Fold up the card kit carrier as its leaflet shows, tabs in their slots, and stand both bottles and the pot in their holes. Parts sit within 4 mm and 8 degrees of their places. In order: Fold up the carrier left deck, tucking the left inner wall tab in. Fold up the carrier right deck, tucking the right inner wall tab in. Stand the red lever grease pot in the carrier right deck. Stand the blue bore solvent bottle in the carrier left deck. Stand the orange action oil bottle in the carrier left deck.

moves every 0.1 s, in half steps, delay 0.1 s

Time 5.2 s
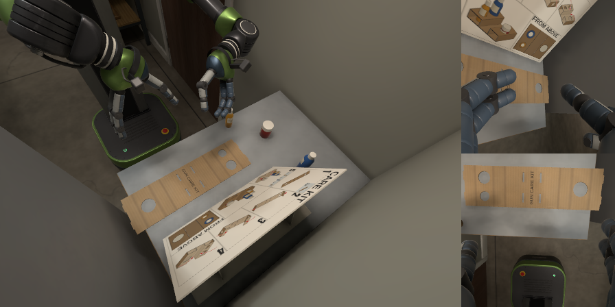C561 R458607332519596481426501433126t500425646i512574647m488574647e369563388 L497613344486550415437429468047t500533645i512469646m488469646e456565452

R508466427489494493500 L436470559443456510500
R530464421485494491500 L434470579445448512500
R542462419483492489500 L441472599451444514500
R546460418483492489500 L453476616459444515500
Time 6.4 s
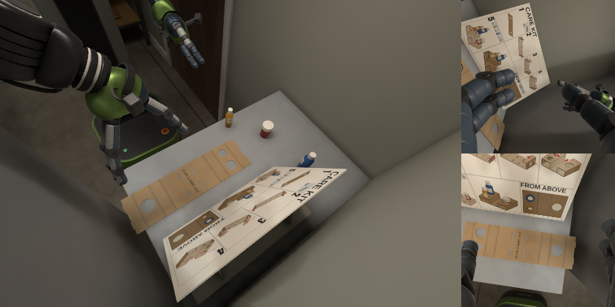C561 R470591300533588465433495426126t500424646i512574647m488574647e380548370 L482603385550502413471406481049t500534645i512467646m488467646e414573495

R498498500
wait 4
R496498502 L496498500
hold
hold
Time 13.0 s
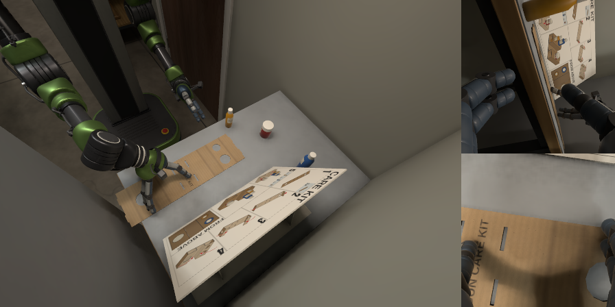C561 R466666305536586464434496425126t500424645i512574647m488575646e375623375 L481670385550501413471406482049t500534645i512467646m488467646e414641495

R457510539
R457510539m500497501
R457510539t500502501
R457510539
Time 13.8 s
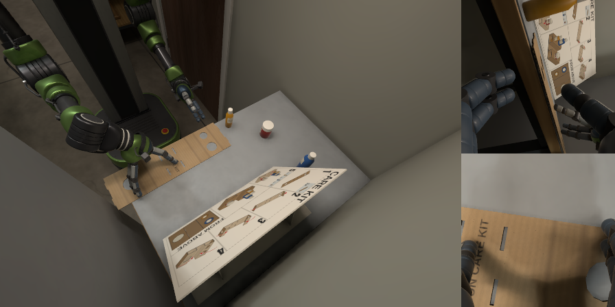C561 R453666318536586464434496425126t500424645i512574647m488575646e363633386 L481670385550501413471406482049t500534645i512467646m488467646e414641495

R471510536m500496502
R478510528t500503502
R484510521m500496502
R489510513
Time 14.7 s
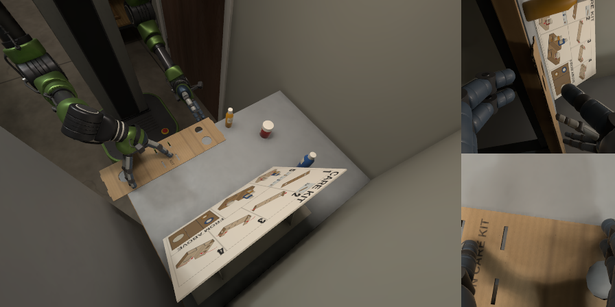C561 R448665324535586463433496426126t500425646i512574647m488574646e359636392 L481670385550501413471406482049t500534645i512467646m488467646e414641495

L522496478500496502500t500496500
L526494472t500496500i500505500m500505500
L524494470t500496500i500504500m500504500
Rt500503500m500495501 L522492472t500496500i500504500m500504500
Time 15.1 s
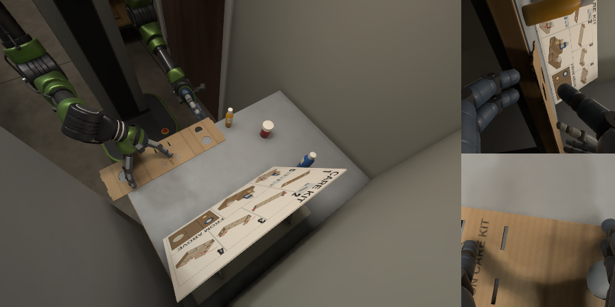C561 R448665324535586463433496426126t500425646i512574647m488574647e359636392 L485670381551502414472406481039t500529645i512473646m488473646e416642493

L516494479t500496500i500504500m500504500
R494510504500500502500 L513494483t500496500i500504500m500504500
Lt500496500i500504500m500504500
Rt500503502 Lt500496500i500504500m500504500
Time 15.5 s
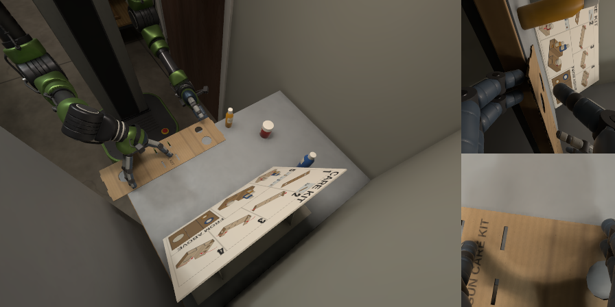C561 R448666324535586463433496426126t500425645i512574647m488575646e359636392 L488669378552502414472406481029t500524645i512478646m488478646e419642489

Lt500496500i500504500m500504500
Lt500496500i500504500m500504500
Rm500495502 Lt500496500i500504500m500504500
Lt500496500i500504500m500504500
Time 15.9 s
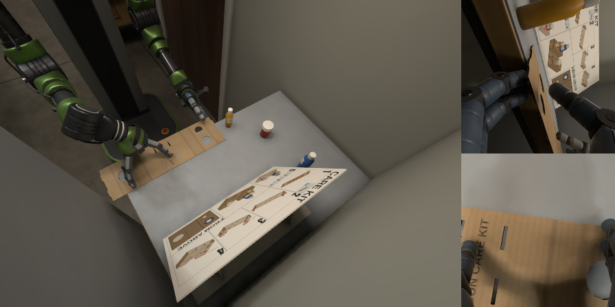C561 R448665324535586463433496426126t500425645i512574647m488574646e358636392 L488669377552502414472406481021t500520645i512482646m488482646e419642489

Lt500496500i500504500m500504500
Rm500495503 Lt500496500i500505500m500504500
Lt500496500i500505500m500504500
Rm500494503 Lt500496500i500505500m500504500
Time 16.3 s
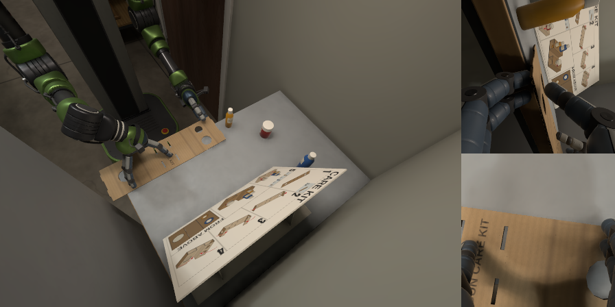C561 R448665324535586463433496426126t500425645i512574647m488574647e358636392 L488669377552502414472406481012t500515645i512486647m488487646e419642489

Lt500496500i500505500m500504500
Lt500496500i500505500m500504500
Rt500503502m500494502 Lt500496500i500503500m500504500
Lt500501500i500500499m500505500
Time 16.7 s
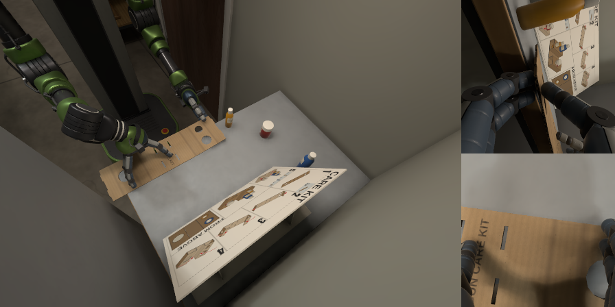C561 R448665324535586463433496426126t500425645i512574647m488574647e358636392 L488669377552502414472406481004t500511645i512490647m488491646e419642489

Rm500494501 Li500500499
Rm500495501 Lt500488494i500512495m500508496
Rt500503501 Lt500476487i500521490m500515491
Lt500470481i500526486m500520487
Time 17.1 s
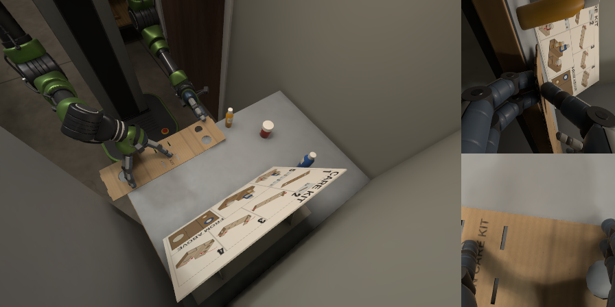C561 R448665324535586463433496426126t500425646i512574647m488574646e358636392 L488669377552502414472406481000t500510644i512491646m488496645e419642489

Lt500472482i500525487
Lt500473483m500519489
hold
hold
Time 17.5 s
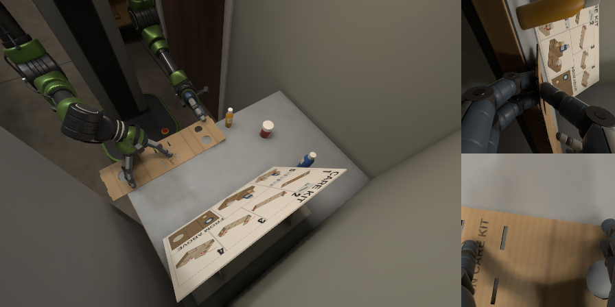C561 R448665324535586463433496426126t500425646i512574647m488574646e358636392 L488669377552502414472406481000t500508644i512492646m488496645e419642489

L498498502506500494500
L498496500511498485500
Rt500504501 L498492500518498473500
L498490500527500462500
L496488498533500453500
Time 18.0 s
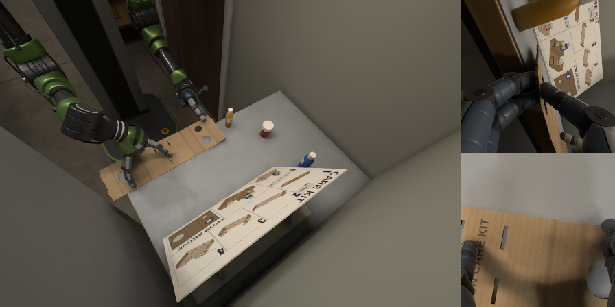C561 R448665324535586463433496426126t500425646i512574647m488574646e358636392 L488668377552503415468408477000t500508644i512492646m488496645e418642489

L496486498536500447500
L496486498538500445500
L496488498540500445500
Rt500503501m500494503 L496488498540500445500
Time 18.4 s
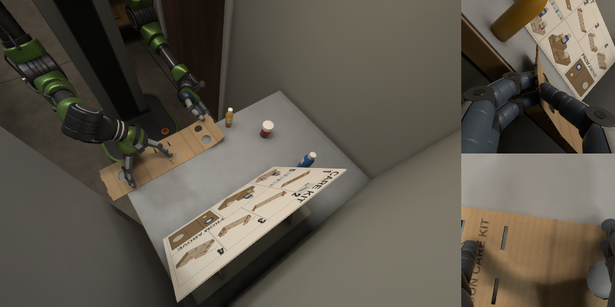C561 R448665324535586463433496426126t500425645i512574647m488574646e358636392 L488666377554504416443429460000t500508644i512492646m488496645e416642491

L494488498538500445500
L494488496538502445500
R496510502 L494490496538502447500
L494490496540500447500
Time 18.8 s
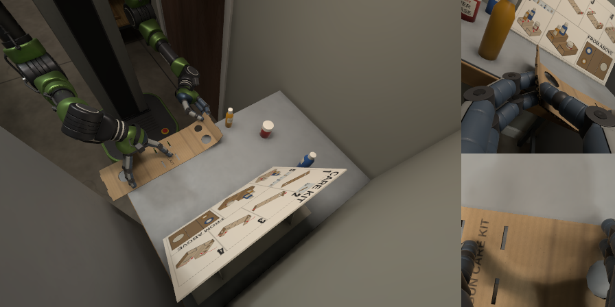C561 R448665324535586463433496426126t500425645i512574647m488574647e358636392 L487664376556506417425461447000t500508644i512492646m488496645e414641493

L492492497540500445500
Rt500503502m500494502 L492490495540500445500
L490488495538500445500
L490488495540500445500
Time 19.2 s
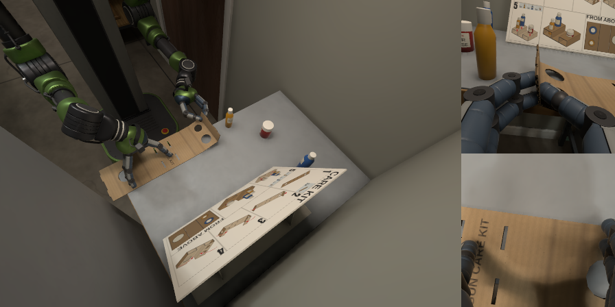C561 R448665324535586463433496426126t500425645i512574647m488574647e358636392 L486663376558507419418499442000t500508644i512492646m488496645e413641495

L487488493540500445500t500474484i500525486
Rm500495501 L487488493540500447500
L487486491540502447500
L485486491540502447500
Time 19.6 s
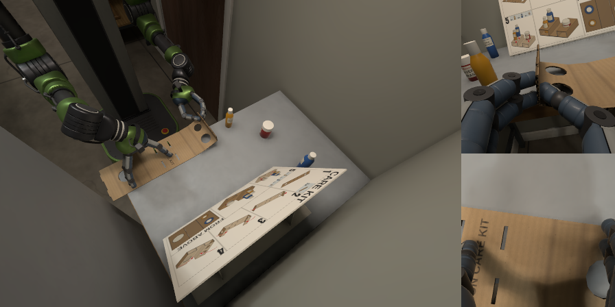C561 R448665324535586463433496426126t500425646i512574647m488574647e358636392 L484661375560506420425538446000t500508643i512492646m488496645e413640497

L483486489540500445500
Rt500503501m500494502 L481486487538500445500
L479484486538500445500
L477484484540500447500
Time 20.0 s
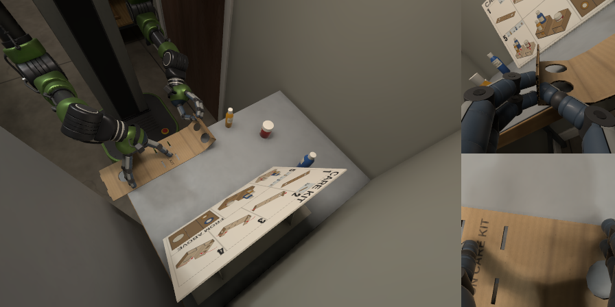C561 R448665324535586463433496426126t500425646i512574647m488574646e358636392 L482658373562505421442570459000t500508643i512492646m488496645e415640499

L475486484540500445500
L473488482540500445500
Rm500494503 L473490482538500445500
L473492482538500445500
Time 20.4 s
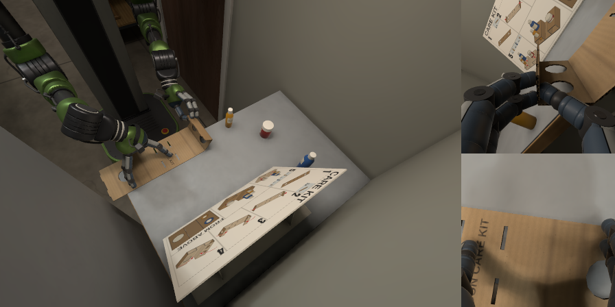C561 R448665324535586463433496426126t500425645i512574647m488574646e358636392 L478656370562503422468592477000t500508643i512492646m488496645e418641498

L473494482538500445500
L473496482540498445500
L473496482540498445500
L470496480538498445500
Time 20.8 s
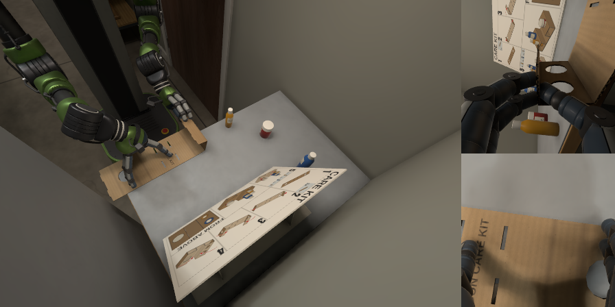C561 R448665324535586463433496426126t500425646i512574647m488574647e358636392 L474655367563500422499600499000t500508643i512492646m488496645e422642495

L470496480538500445500
L470498480538500445500
L471498482538500445500
Rm500495502 L470498480538500445500
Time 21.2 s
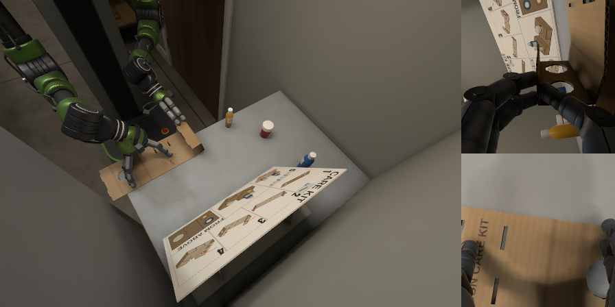C561 R448665324535586463433496426126t500425645i512574647m488574647e358636392 L469655364563497422531593521000t500508643i512492646m488496645e425642490

L470500480538500445500
Rm500495501 L470504480540500445500i500526485
L471508482540498445500
L473512482538498445500
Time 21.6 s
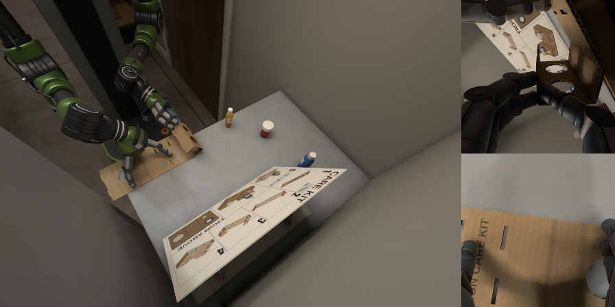C561 R448665324535586463433496426126t500425645i512574647m488574647e358636392 L464655360561495421558571540000t500508643i512492646m488496645e425643483

Rt500504501 L475514482538500445500
L475518484538500445500
L477520486540500447500
L479522486538500447500
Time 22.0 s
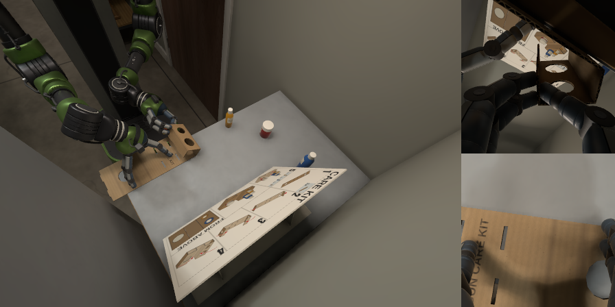C561 R448665324535586463433496426126t500425645i512574647m488574646e358636392 L460657357560493420575539553000t500508643i512493646m488496645e425643477

L481522489536500451500
L485518491529500460500
Rt500504502m500495503 L490512495520500470500
L494506496511500483500
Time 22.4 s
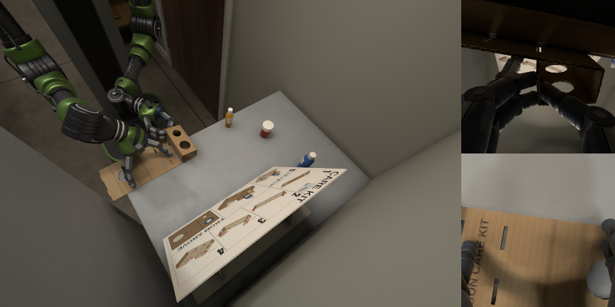C561 R448666324535586463433496426126t500425645i512574647m488574646e358636392 L457661355558493419581508557000t500508643i512493646m488496645e424642472

hold
hold
hold
hold
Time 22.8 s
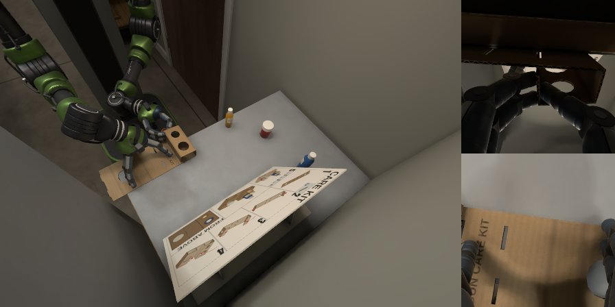C561 R448665324535586463433496426126t500425645i512574647m488574647e358636392 L456662354557492418582497558000t500508643i512493646m488496645e424642471

Rm500495501 Lt500475485m500519490
L502500502
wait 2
Rt500504502
hold
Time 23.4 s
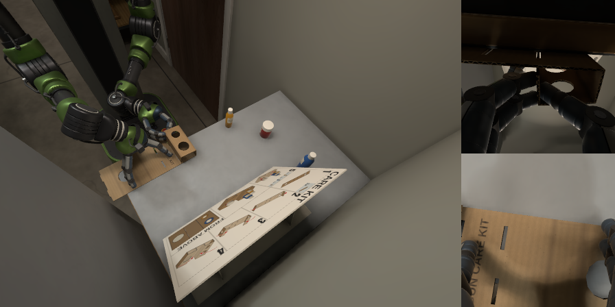C561 R448665324535586463433496426126t500425645i512574647m488574646e358636392 L456662355557492418582497558000t500508643i512493646m488496645e424642471

hold
L498502498507500491500
L496504496513500485500
L496506496513500485500
L498506498509500491500
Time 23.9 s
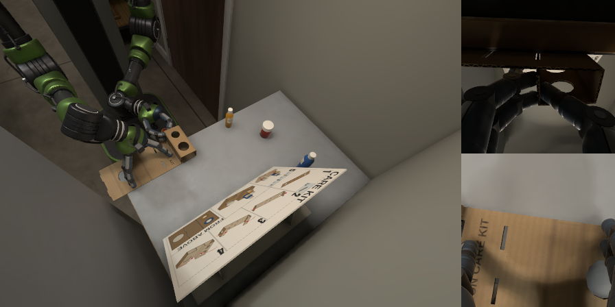C561 R448665324535586463433496426126t500425646i512574647m488574646e358636392 L456663354557493418582493557000t500508644i512493646m488496645e424642471

L502504502508500497500
L506502504506500502500
L506500506506500504500
L504500504508500503500
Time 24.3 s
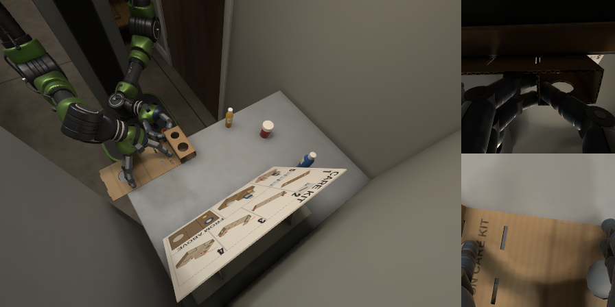C561 R448665324535586463433496426126t500425646i512574647m488574646e358636392 L455664354557495418581488557000t500508643i512492646m488496645e424642471

L502500502508500505500
L498500500507500510500i500527484
L496502500501498516500
L496504498498498522500
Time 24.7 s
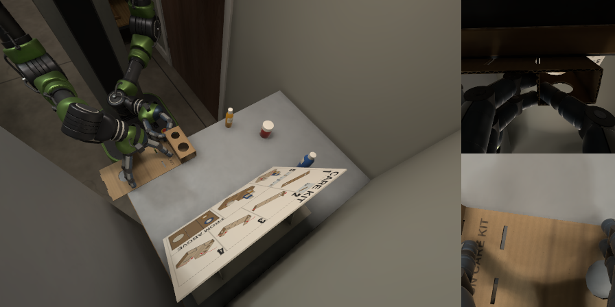C561 R448665324535586463432496426126t500425646i512574647m488574647e358636392 L456664354557499418582489556000t500508643i512493646m488496645e424642472

L498508498496498526500
L498508500496498526500
L498508500498498520500
Li500523485m500520489
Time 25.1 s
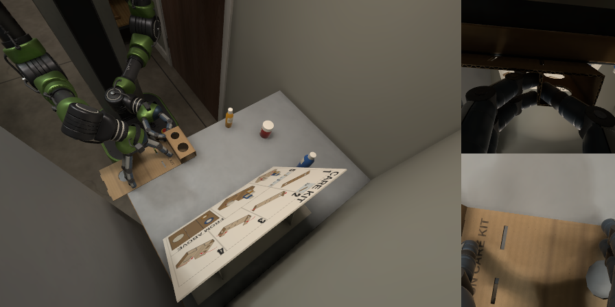C561 R448665324535586463432496426126t500425646i512574647m488574646e358636392 L455664354558504418582501558000t500508644i512495645m488495645e424642472

hold
hold
Rt500504501 L500504502498500506500t500480489i500517490m500516492
L500502502497500510500t500493497i500506497m500506498
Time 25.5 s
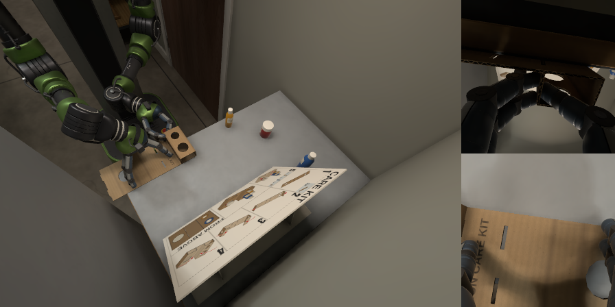C561 R448665324535586463433496426126t500425646i512574647m488574646e358636392 L455664354558506419581505558000t500508644i512495645m488495645e424642472

L498500504491500517500t500501500i500499500m500499500
L496500506488500521500t500502500i500498500m500498500
Rm500496503 L489500515484500525500t500503500i500497500m500498500
L484500525482500527500t500503500i500496500m500497500
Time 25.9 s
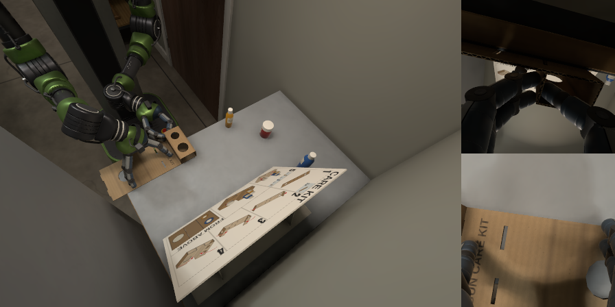C561 R448665324535586463432496426126t500425645i512574647m488574646e358636392 L455664354557506418581514558001t500511644i512494645m488492645e424643473

L477500534482500527500t500509500i500489500m500491500
L473500538482500525500t500509501i500490501m500489501
Rm500496501 L480500528487500517500t500506501i500491501
L489498515m500496501
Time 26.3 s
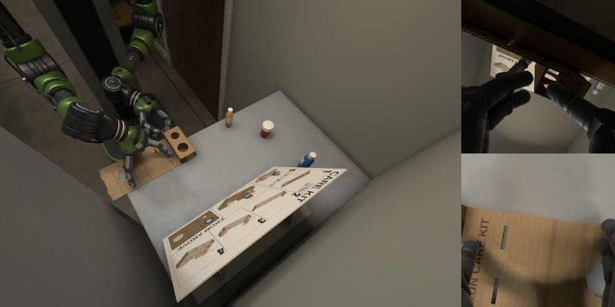C561 R448665325535586463432496426126t500425645i512574647m488574648e358636393 L451664360556507418576534555018t500519645i512485646m488483646e425643479

Rm500496500
Rt500503502
hold
hold
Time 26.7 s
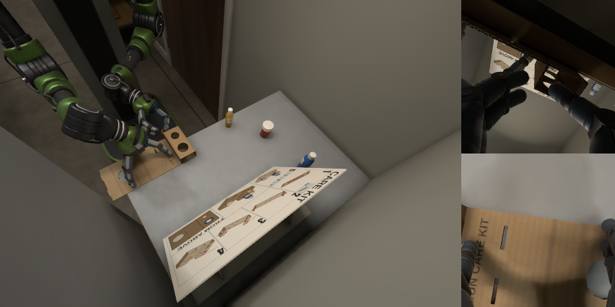C561 R448665324535586463433496426126t500425645i512574647m488574646e358636392 L451664361556506417576536554022t500520645i512482646m488481647e425643481

R494496504t500510500i500492500m500490500 L495494508498500504500t500509500i500491500m500492500
R492482507t500512500i500488500m500487500 L491486515497498510500t500517500i500482500m500483500
R487472511500502498500i500489500m500487500 L491470517492494525500t500524500i500475500m500476500
R479466518498506494500t500510499i500490499m500488500 L495456516487490541500t500527500i500472500m500472500
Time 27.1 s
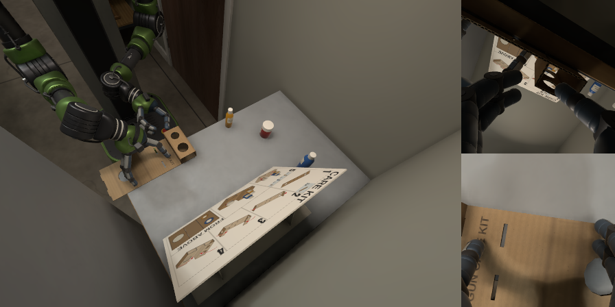C561 R447664325535586464433496426113t500434646i512564647m488564647e358637393 L450663362556508418574540554042t500530646i512471646m488471647e426643482

R464464525497512486500t500511500i500489500m500488500 L501448512480484558500t500528500i500471500m500471500
R448464530494520476500t500511500i500489500m500488500 L506444506477482568500t500524500i500475500m500475500
R434472535493526466500t500512500i500488500m500488500 L510442499476480574500m500484499
R423480538491532461500t500511500i500489500m500488500 L512440497476482576500
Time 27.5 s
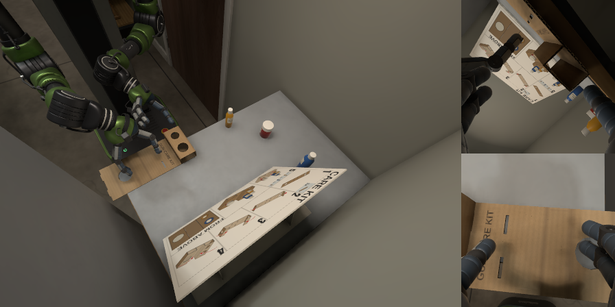C561 R441658329539582459427501432088t500446646i512552647m488550647e353639398 L450655364559518422551567554106t500562646i512439647m488439648e426643482

R417486538491536457500t500511500i500489500m500488500 L514440497476482576500
R417488538491538457500t500511500i500488500m500488500 L514442497474480574500
R417490538491538455500t500512500i500489500m500495500 L516448497476478574500
R421492538492536454500t500505500i500495500m500495500 L517458493475474572500
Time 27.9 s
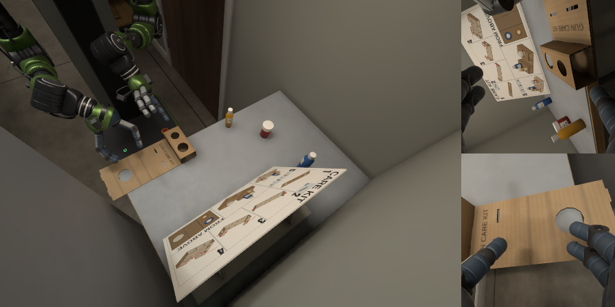C561 R428656335548569446417517447062t500459646i512539647m488537647e335643416 L453645363557533425510588546115t500566646i512435647m488434647e425643478

R426498532494534452500t500505500i500496500m500497500 L523476484479468570500
R435506521496530450500t500511498i500491499m500489499 L528494476481460568500
R448516508498526448500t500502500i500498500m500498500 L534510469483456565500
R460528497500522446500 L537518465485452565500
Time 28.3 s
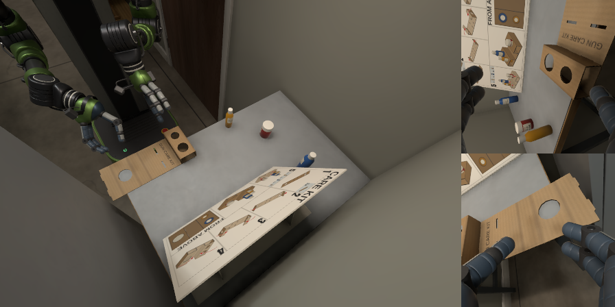C561 R417655339555553435416540462045t500469645i512532647m488531646e320640435 L457642360555547431465588532115t500566646i512434647m488434647e426642470

R467536488504518446500 L537522465487452563500
R473540484506516443500t500498500 L537522465487450563500
R477538482506514441500 L537522465485450563500
R477538482504514442500m500501500 L539522465485450563500
